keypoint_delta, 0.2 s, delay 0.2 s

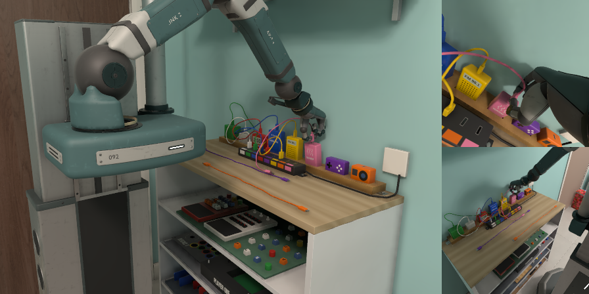R 300 272 1194, 10 98 17, 84 -18 51, 2, tips 17 34 107, 19 57 108, 7 45 63. Base. Camera 376, 0 24 97, 100 -1 0

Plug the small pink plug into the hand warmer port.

R500507501503500502496501498t504527481i506475480m500500500 B500500500
